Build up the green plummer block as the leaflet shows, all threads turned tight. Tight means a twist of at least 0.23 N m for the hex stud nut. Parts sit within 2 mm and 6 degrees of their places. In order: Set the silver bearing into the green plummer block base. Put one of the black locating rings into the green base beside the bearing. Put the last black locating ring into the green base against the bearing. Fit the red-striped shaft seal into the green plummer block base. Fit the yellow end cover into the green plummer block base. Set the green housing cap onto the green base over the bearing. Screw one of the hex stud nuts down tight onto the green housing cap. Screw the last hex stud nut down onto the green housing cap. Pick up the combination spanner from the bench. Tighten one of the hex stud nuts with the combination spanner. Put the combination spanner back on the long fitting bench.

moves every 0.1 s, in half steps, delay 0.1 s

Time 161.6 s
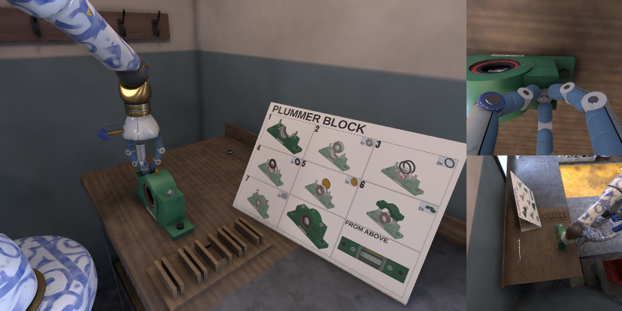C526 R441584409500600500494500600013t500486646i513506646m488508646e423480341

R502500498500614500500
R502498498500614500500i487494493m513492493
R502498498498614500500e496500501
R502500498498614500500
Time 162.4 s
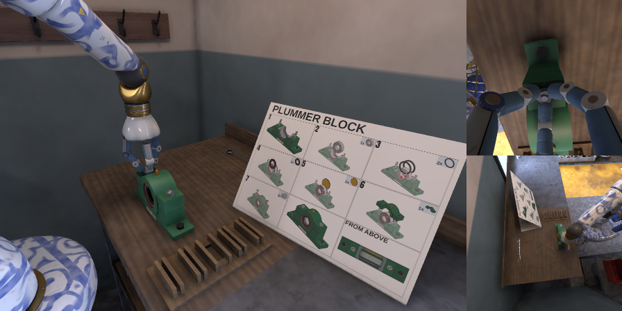C526 R441584409500600500600500491013t500486647i513505646m489508646e419479343

R502500498500612500500
R502500498500614498500
R502500498498606498500
R502500498498566498500
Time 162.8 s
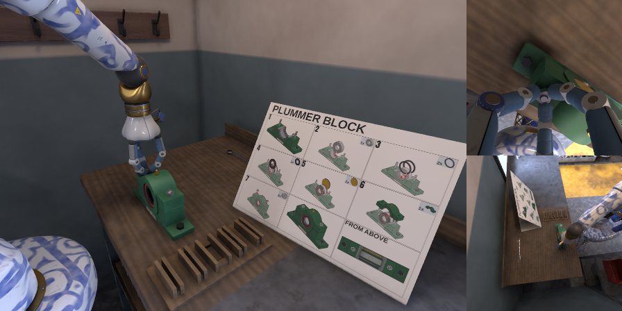C526 R441584409499600501560501420013t500486647i513506646m488508646e416479344

R502500498498524500500
hold
hold
R503498496500496498500t501508496i490495495m510495495
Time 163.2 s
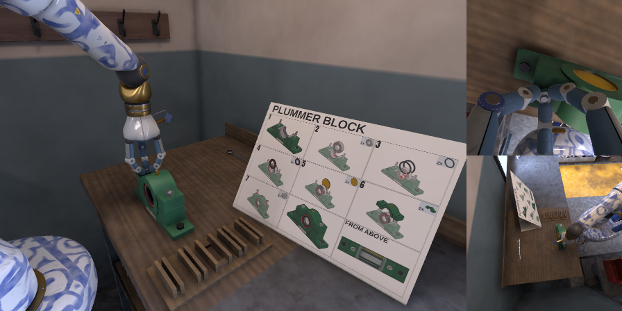C526 R441584409499600500542500409013t500486646i513506646m488508646e416479344

R502498498500494500500t500503499i496498499m504498499
R502498498500484500500t500499500i501500500m500501500
R502498498500470500500t500499500i501501500m499501500
R500498498500436500500t500499499i502501499m499501499
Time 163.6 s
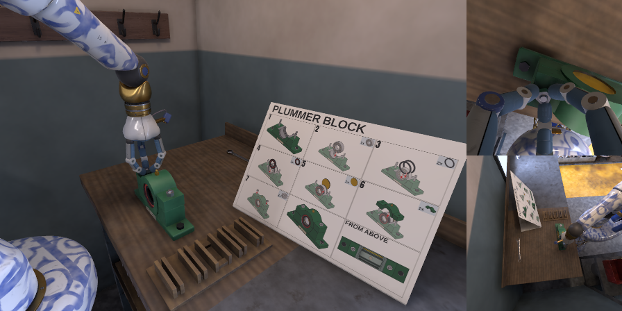C526 R441584409500600501550501413016t500484647i513507647m487509647e416479344

R500500498500404500500t500499499i503502499m498501499
R500500500500388500500t500496500i504503500m496502500
R500500500500386500500t500496500
R500500500500388502500t500497500m497501500e515502495
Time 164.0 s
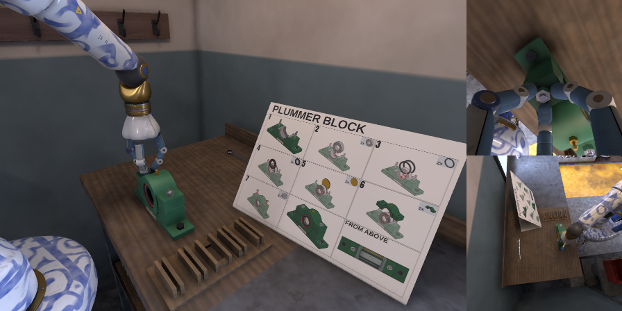C526 R441584409500600500594500467022t500480647i516509646m484510647e417479343

R500500500500386502500t500499500
R500500500500386500500
R500500500500388500500
R500498500500388502500i501501500
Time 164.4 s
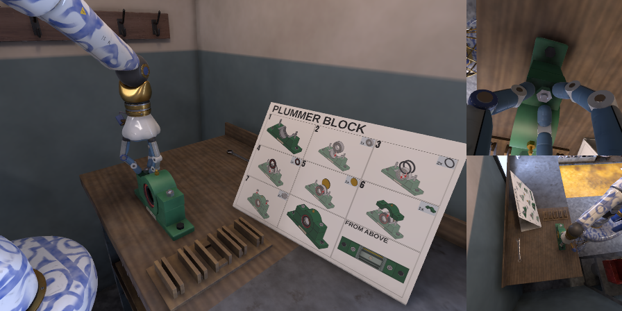C526 R441584408500600500587500549026t500479647i517510646m482511646e419480342

R500498500500386502500
R500500500502388500500
R500500500502388500500
R500500500500388500500
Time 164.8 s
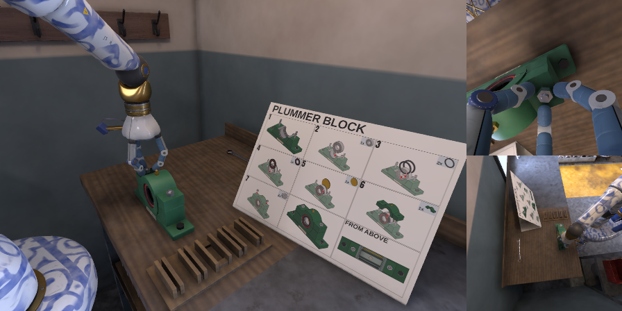C526 R441584408500600500521500598027t500479647i518511646m482511646e421480342

R500500500500386500500e522504494
R500500500500386502500
R502500498500386502500
R500500500500388500500
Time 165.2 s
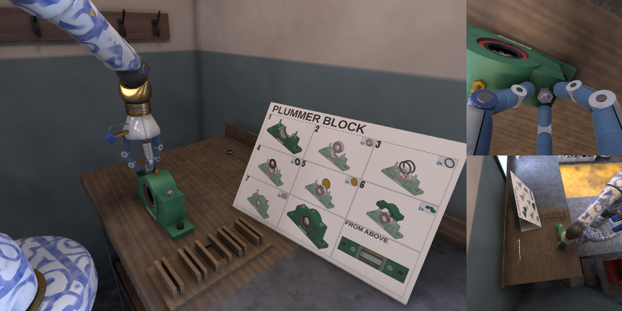C526 R441584408500600500440500580027t500479647i518511646m482511646e425480340

R500500500500388500500
R500498500500386500500
R500498500502386500500
R498500500502386500500
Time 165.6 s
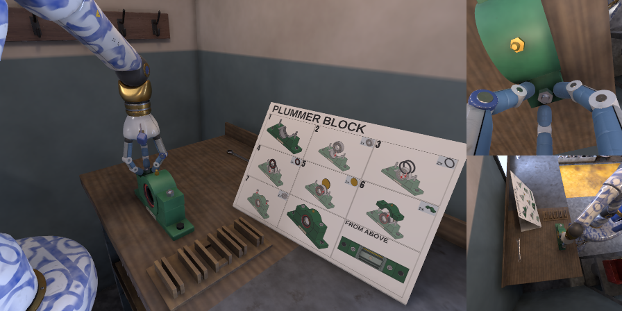C526 R441584409500600500400500507027t500479647i518511646m482511646e429481339

R500500500500388500500
R500500500500386500500
R500500500500394502500e539514490
R500502500500434500500
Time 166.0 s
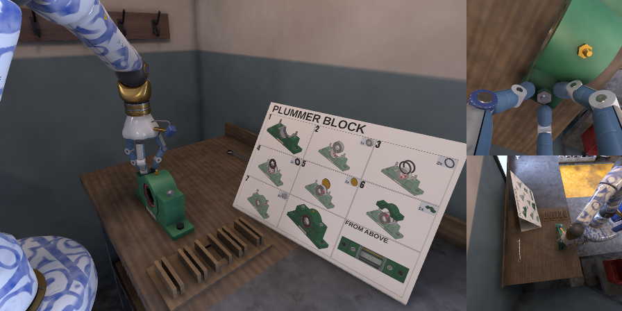C526 R441584408500600500428500430027t500479647i518511646m482511646e434483337

R502506500502478500500
hold
hold
R498502500498488500500t500503500i499499500m502499500
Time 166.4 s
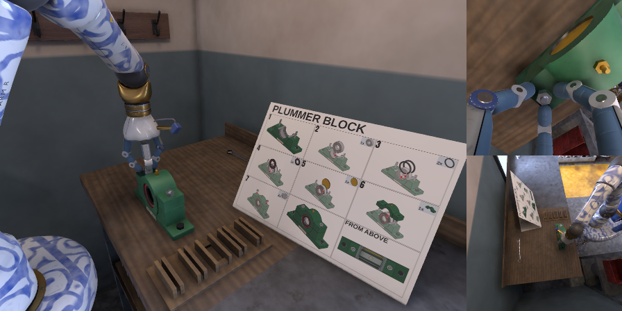C526 R441584409500600501444501417026t500479647i518511646m482511646e438484336

R498500500498476500500t500505500i497498500m504497500
R500500500500472502500
R500500498500472500500t500505500i497498500m504497500
R500500500500480500500t500505500i497498500m504498500
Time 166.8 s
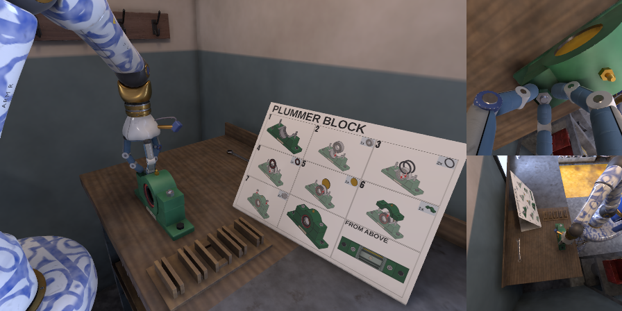C526 R441584408500600500458500409019t500484646i516509646m485508647e440485336

R500500500500498500500t500503500i497498500m500501500
R500500498500544500500t500499500i496498501
R500500498500588500500i496498500
R500500500500608500500i498499500
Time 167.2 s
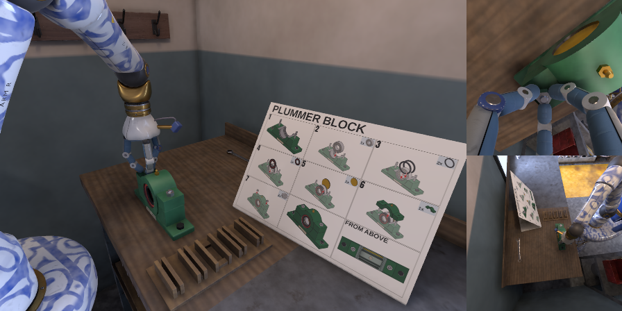C526 R441584408500600500444500417016t500484647i513507647m485509647e439485336

R500502500500614500500t500508497i494497496m507495497
R498502500498612500500t500513494i487494492m514491492
R500500502498610500500t500516492i482491488m518488489
R500500502500610500500i483492489
